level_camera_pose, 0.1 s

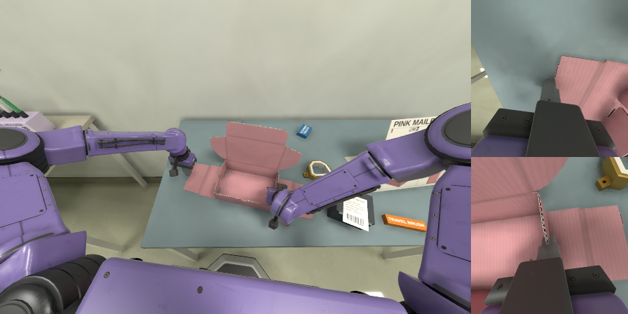R 167 594 287, 11 79 60, 98 0 -18, 2. L -214 603 386, 0 100 0, 97 0 -24, 0. Base. Camera 615, 0 79 62, 100 0 0
R542649322511579560598500482002 L447651346500600500597500476000 B500500500

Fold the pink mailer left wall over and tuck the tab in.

R542650322511581558598500482000 L447651347500600500597500476000
